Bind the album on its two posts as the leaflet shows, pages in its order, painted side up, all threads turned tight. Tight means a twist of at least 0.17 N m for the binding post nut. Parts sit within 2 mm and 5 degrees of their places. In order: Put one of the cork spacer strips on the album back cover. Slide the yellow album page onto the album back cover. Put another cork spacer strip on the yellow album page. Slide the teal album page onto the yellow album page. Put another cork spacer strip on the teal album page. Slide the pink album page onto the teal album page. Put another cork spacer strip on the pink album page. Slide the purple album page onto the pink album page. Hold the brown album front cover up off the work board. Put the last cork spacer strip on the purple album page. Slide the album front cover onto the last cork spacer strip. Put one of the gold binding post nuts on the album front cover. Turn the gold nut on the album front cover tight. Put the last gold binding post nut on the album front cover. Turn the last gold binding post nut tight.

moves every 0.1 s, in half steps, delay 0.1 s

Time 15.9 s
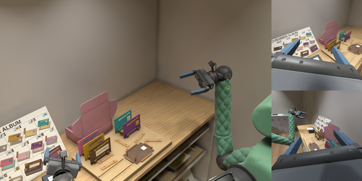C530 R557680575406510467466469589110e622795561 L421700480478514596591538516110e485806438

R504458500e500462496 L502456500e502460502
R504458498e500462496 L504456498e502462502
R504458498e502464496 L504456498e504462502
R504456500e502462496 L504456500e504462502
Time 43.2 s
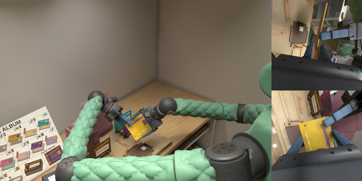C530 R496735560432572516444435552099e645737591 L487730558576561476547424456025e438696444

R502498498 L479476508500500502500
R504502496498500496500 L466460516505500506500e501478524
R504510496493500491500 L460448522511500511500
R505518493486500485500 L459442531518500520500
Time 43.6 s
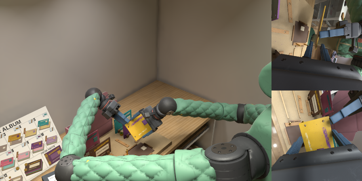C530 R496735559433573516443436553099e645737591 L482725560575562477548425455025e438694446

R505528489482500480500 L463440534523500526500
R505534489478500478500 L468438536525500525500
R505536487475500475500e472510485 L468438536525498527500
R507538487475500473500 L466436538525498529500
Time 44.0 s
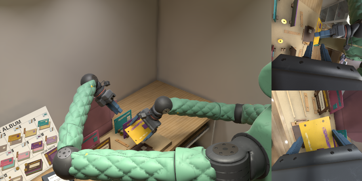C530 R497742558444583506436452560099e641736590 L473713567563576488559442444025e437685448

R507538487475500473500 L466434536527500529500
R507538487475500473500 L464432538527500529500
R507534487475500475500 L464434538527500527500
R507530489480500478500 L466434538527500527500
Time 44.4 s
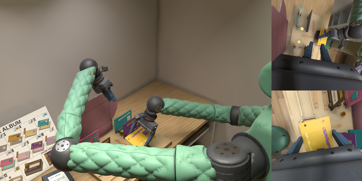C530 R498752555465593487428482567099e634738586 L463698577543590507570471435025e436675450

R505524491484500484500 L468434536525500527500
R505514493489500489500 L473444531521498524500
R504508496491500493500 L479452526518498520500
R504502498496500496500 L484466518514500515500
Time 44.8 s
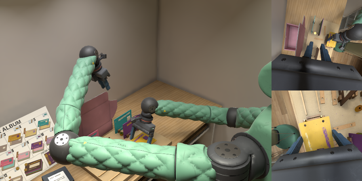C530 R498757553475594477427498568099e632739585 L457686584527594521574494433025e436670451

L489474511509500509500
hold
hold
hold
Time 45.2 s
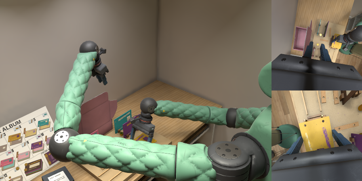C530 R498758553477594475427500568099e631739584 L454682587521594528574504433025e436668451

hold
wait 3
R495496492
R488498485
R486498483 L504496498
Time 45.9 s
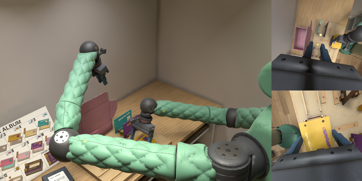C530 R498757553476594475427500568099e631739584 L454682587521594528574504433025e436668451

R491498487502500500500
R497500492
R500502496500500500500
R502506498
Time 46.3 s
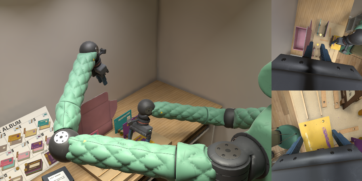C530 R495758550477594476427500568099e628739583 L454682587521594528574504433025e436668451

R502510498
R502512500
R502512500
R504510500
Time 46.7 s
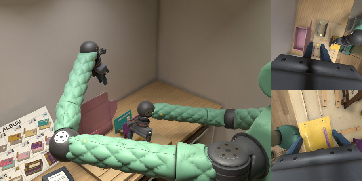C530 R495761550477594475427500568099e628740583 L454682587521594528574504433025e436668451

R504510500
L504496500
hold
hold
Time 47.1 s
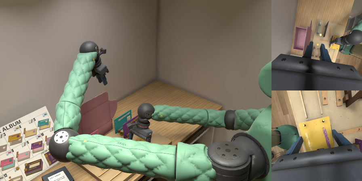C530 R495763550477594475427500568099e629741582 L454682587521594528574504433025e436668451

hold
R502506498e491510489
R502516498
R502520498
R502518498
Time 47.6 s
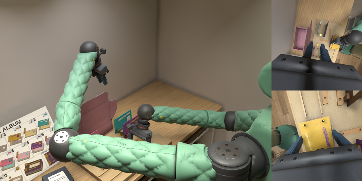C530 R495765550477594475427500568099e629743581 L454682587521594528574504433025e436668451

R504512498
R504506500
hold
R502498500
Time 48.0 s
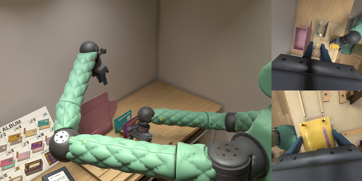C530 R495769550477594475427500568099e630744581 L454682587521594528574504433025e436668451

hold
hold
R502496498500500500511
hold
hold
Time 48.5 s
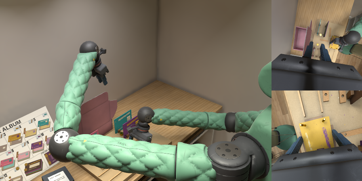C530 R495769550477594475427500568110e630744581 L454682587521594528574504433025e436668451

hold
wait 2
R502482500
R502466500500502500500
R496450498500508500500
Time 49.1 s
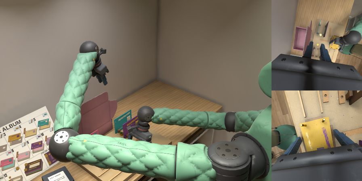C530 R495766550477594475427500569110e629743581 L454682587521594528574504433025e436668451

R489444495500514498494
R481450494500522498500
R475462495500528498500
R473478495500534496500e460502480
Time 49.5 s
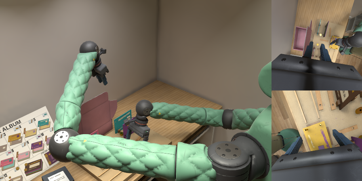C530 R491757549475594478437501578104e625739582 L454682587521594528574504433025e436668451

R469490493500536496500e474506483 Le503498512
R469498493500538496500e459504476
R469500495502538496500e459504474 L504494500500500502500
R467506494502538496500e459506472
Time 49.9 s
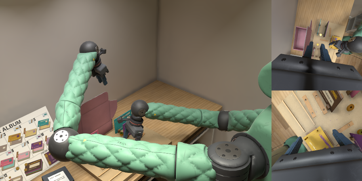C530 R483756548473595486464503593104e616740577 L454682587520594528574504433025e436667451

R469506493500538496500
R469506493500538496500
R469504493502536496500
R469506495502536496500
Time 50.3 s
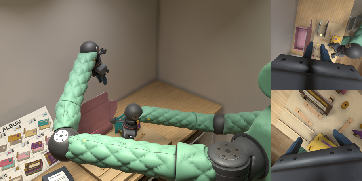C530 R476757547474596493489504599104e611741573 L454682587520594528574504433025e436667451

R471506493500538496500 L504496498
R473506493500538496500
R471506491502536498500e456502463
R469506493502536496500e454492469
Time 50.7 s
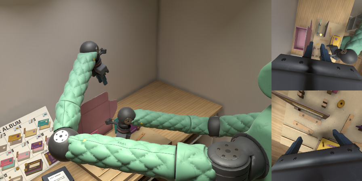C530 R468760545476597501521504598104e601741565 L454682587520594528574504433025e436667451

R471506493502538496500e454470487
R471506493502538496500e457460497
R471504495500538496500e455454497
R471506493500536496500e454464485
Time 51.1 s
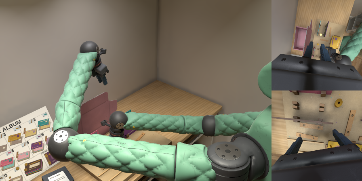C530 R462762544481598507545502589104e595736564 L454682587520594528574504433025e436667451

R473504493500534498500e456468481
R477504492500530498500e460466486
R481500494500524498500e462470484
R490500497502518498500e470480485
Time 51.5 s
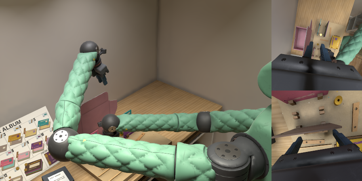C530 R456764543486598511565501576104e587729563 L454682587520594528574504433025e436667451

R494498497502512500500e477482490
R498498498500506500500
hold
hold
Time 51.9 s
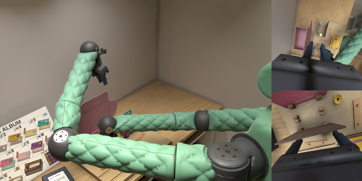C530 R454764543488598513571500570104e584726562 L454682587520594528574504433025e436667451

hold
R507498489502502504506
R510498481507504507500
R515502470511506511500
R518504464513508513500e504500504
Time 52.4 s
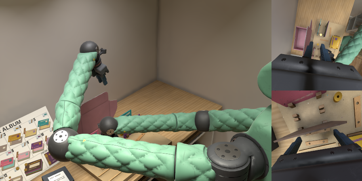C530 R455764541485598515572500569110e585727562 L454682587520594528574504433025e436667451

R516512466513508511500e501486510
R512518479509506509500e498492504
R509524487505504506500
R503520494502502502500
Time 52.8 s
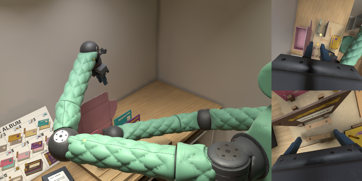C530 R458768534478594525576500565110e588727565 L454682586520594528574504433025e436667451

R502510496
R504500498
hold
hold
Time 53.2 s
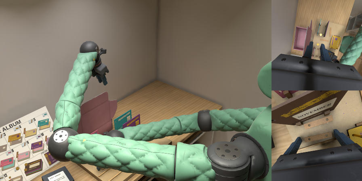C530 R458771534478594526577500564110e588728564 L454682587520594528574504433025e436667451

R502496498500500500460
R502498498500500500460
R502498500500500500460
R504496500500500500460
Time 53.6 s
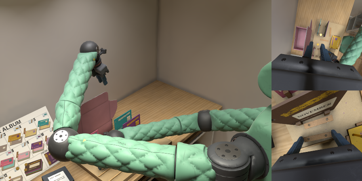C530 R458771533478594526577500564095e588728564 L454682587520594528574504433025e436667451

R504496500500500500490
R502496500500500500490
R502496500500500500490
hold
hold
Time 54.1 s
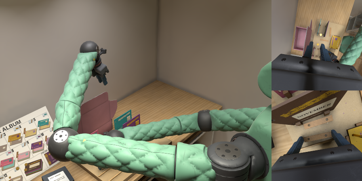C530 R458771534478594526577500564095e588728564 L454682587520594528574504433025e436667451

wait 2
R504488500500498502500
R506478499500494502500
R508478499500486500500
R512486501500478500500
R517488504500472500500
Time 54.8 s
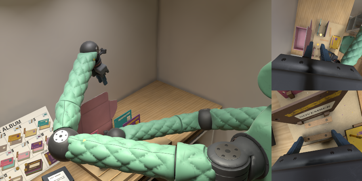C530 R459768534476594525571500570095e590726567 L454682587520594528574504433025e436667451

R519488504500466500500
R520488502500462500500
R520488502500462500500
R520486502498462500500
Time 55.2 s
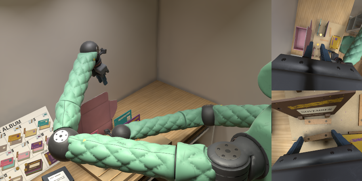C530 R463766535470594518551500586095e596724574 L454682587520594528574504433025e436667451

R521486504500462500500
R520488502500462500500
R522488502500462500500
R522488502500462500500
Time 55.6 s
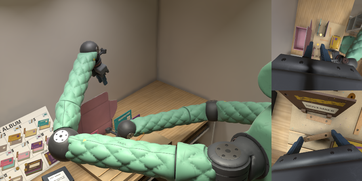C530 R467764535467594508524500597095e602721580 L454682587520594528574504433025e436667451

R522488502500462500500
R522488502498464500500
R523488504498464500500
R522488502500462500500
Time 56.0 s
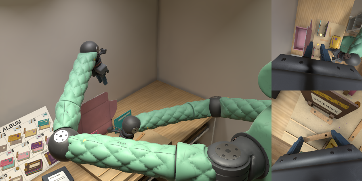C530 R471762536466594499498500600095e606719584 L454682587520594528574504433025e436667450

R522486502500460500500
R525486503500462500500e511498509
R522488502500464500500
R522488502500462500500 L504496500
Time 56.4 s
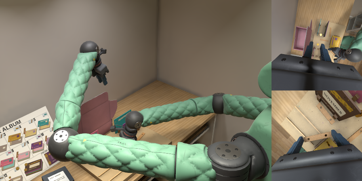C530 R476760537468594488466500594095e612717588 L454682587520594528574504433025e436667450

R525486503500462500500
R525488503500462500500
R522488502500464500500
R520488502500470500500
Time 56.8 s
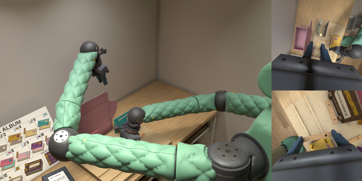C530 R480758537471594481444500583095e614714591 L454682587520594528574504433025e436667451

R518490502500476500500
R514492500500482498500
R510494501500488498500
R506496499500494500500
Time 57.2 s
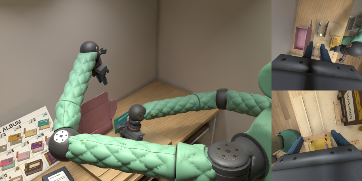C530 R483757538476594475429500570095e616713592 L454682587520594528574504433025e436667450

hold
hold
hold
R509498507
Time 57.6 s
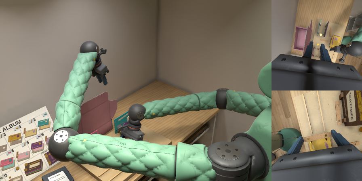C530 R484757538477594475427501568095e616712592 L454682587520594528574504433025e436667450

R515500512
R518500514500502498500
R515500512
R509500507
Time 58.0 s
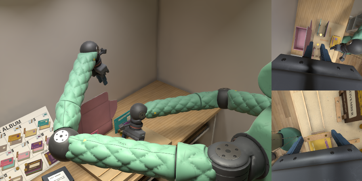C530 R487757541478594475427501569095e619713594 L454682587520594528574504433025e436667450

R504502502
R504506500
R504510500
R502512500
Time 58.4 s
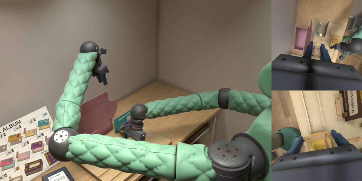C530 R487759541478594475427501569095e619713594 L454682587520594528574504433025e436667450

R502512500
R504512498
R504510498
hold
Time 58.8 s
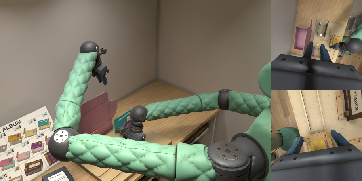C530 R487762541478594475427501569095e619715593 L454682587520594528574504433025e436667450

R502500500
hold
hold
R504506498
R504514498
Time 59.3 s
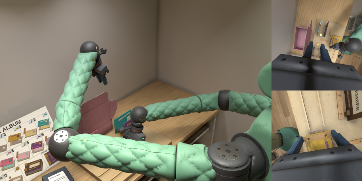C530 R487763541478594475427501569095e620715593 L454682587520594528574504433025e436667450

R504518500
R502516500
R502510500
R502504500
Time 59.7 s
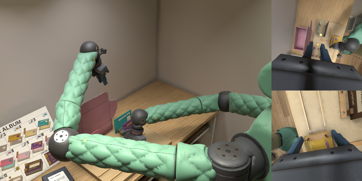C530 R487767541478594475427501569095e620717592 L454682587520594528574504433025e436667450

R504500500
hold
hold
hold
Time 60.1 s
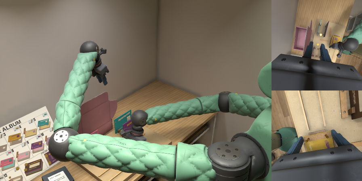C530 R487768541478594475427501569095e620718592 L454682587520594528574504433025e436667450

R502496500500500500515
hold
hold
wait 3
R504486500500500502500 L508506503
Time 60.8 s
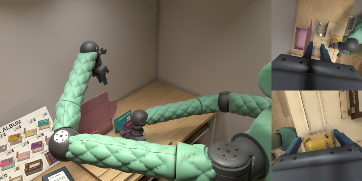C530 R487768541478594475427501569110e620718592 L454682587520594528574504433025e436667450

R506472503502500504500 L515520510
R509462509509500509500 L524538518
R513458511514500515500 L531554525
R520452516518500520500 L540570532
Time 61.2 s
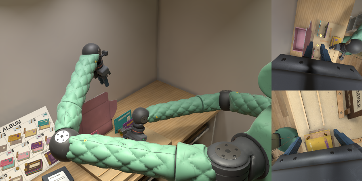C530 R488763542475594478427497569110e622715594 L456687589520594528574504433025e436669452

R522444522521500524500 L544576535
R523436524523500524500 L544580537
R522436522523500524500 L542578536
R522438522523500524500 L542580536
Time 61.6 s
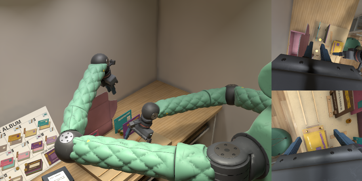C530 R492752547459591492430474567110e630709600 L464704597520594528574504433025e438677458

R522438522523498526500 L542578536
R522438520523498524500 L542578536500502500500e523538548
R522442520520500522500 L542580536e525538550
R518450516518500518500 L542576536e525536546
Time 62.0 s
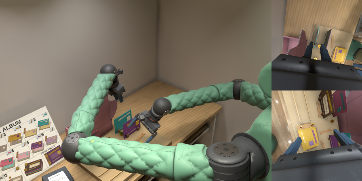C530 R496739552443582506436451559110e640704604 L473722605520594527573504432025e442684465

R515460512514500515500 L538570532e527542543
R511468507509500513500 L533562529e527538541
R509480505507500507500 L526546521
R506490503504500504500 L520532514
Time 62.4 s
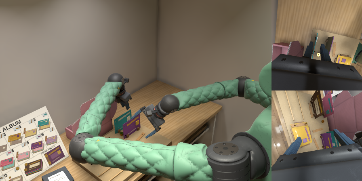C530 R499730555433573515443438554110e646702606 L481738613520594527573504432025e446691473

L513518509
L509506505
hold
hold
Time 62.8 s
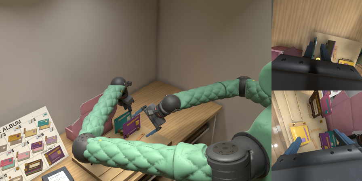C530 R500729556432572516444436552110e646702606 L483744615520594527573504432025e448694475

L504496498
L504498498
L502506500
L500514502502500500500
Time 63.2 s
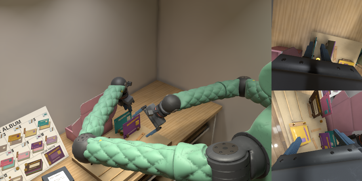C530 R500729556432572516444436552110e646702606 L484744615520594528573504432025e448694475

L502522502
L502526502
L502522500
L502514498
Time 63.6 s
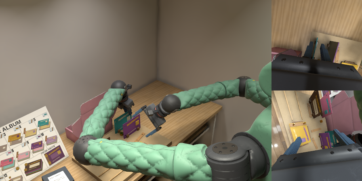C530 R500729556432572516444436552110e646702606 L483750616521594528573504432025e448696475

hold
L504500500
L504496500500500500474
hold
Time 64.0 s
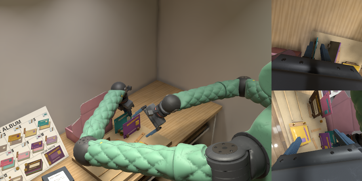C530 R500729556432572516444436552110e646702606 L483752616521594528573505432025e449697475

hold
hold
hold
hold
L500484500
